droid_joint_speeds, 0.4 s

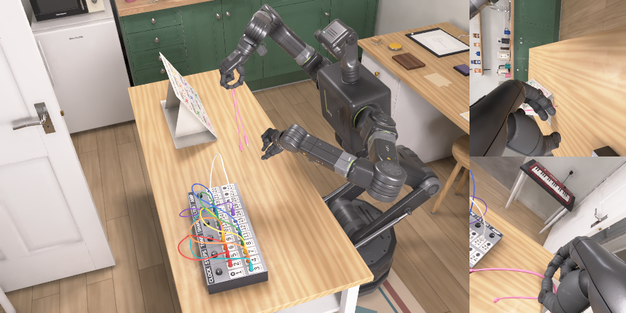R joints 147 17 -96 81 101 -89 63, 507 -16 383, -1 -1 -100, 100 -2 -1, 0, tips 18 40 107, 19 52 108, 6 45 62, -10 43 56, -22 42 51. L joints 118 64 -94 119 129 -51 -87, 447 139 185, 56 -33 -76, 50 86 -1, 24, tips 15 -27 124, 24 -66 125, 6 -67 125, -10 -40 66, -22 -39 59. Torso joints 179. Base. Camera 867 1343 1213, -19 -75 -63, -95 30 -6

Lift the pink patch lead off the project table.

[0.00, -0.10, 0.00, -0.08, 0.00, -0.01, 0.00, 1.00, 0.000, 0.000, 0.000, 0.000, 0.000, 0.000, 0.000, 0.000, 0.000, 0.000, 0.000, 0.000, 0.000, 0.000, 0.000, -0.03, 0.07, 0.01, -0.01, 0.05, -0.03, -0.10, 0.75, 0.000, 0.000, 0.000, 0.000, 0.000, 0.000, 0.000, 0.000, 0.000, 0.000, 0.000, 0.000, 0.000, 0.000, 0.000, 0.000, 0.003, 0.075, 0.193]
